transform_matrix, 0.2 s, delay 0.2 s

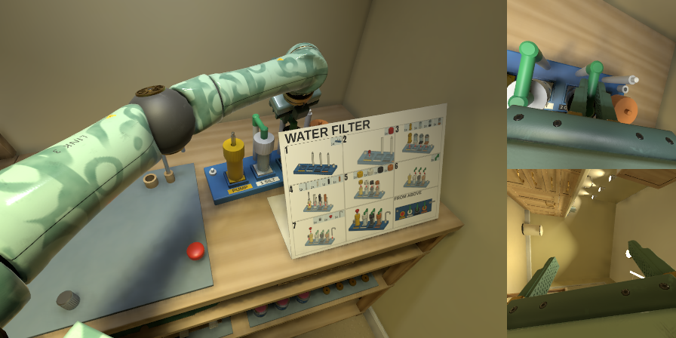R -192 -203 744, -79 54 29, 0 -47 88, 110. L 703 125 1046, 48 17 -86, 62 -76 19, 13. Base. Camera 124 27 1424, 67 23 -71, 33 -94 0
right matrix: -0.613 -0.002 -0.790 -0.192 -0.695 -0.474 0.540 -0.203 -0.376 0.880 0.290 0.744; gripper: 0.110
left matrix: 0.623 0.619 0.479 0.703 0.624 -0.762 0.172 0.125 0.471 0.192 -0.861 1.046; gripper: 0.013
base: 0.000 0.000 0.000

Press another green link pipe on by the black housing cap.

right matrix: -0.614 0.000 -0.790 -0.191 -0.695 -0.474 0.540 -0.203 -0.374 0.880 0.291 0.744
left matrix: 0.624 0.619 0.477 0.703 0.625 -0.762 0.172 0.125 0.470 0.190 -0.862 1.045; gripper: 0.025
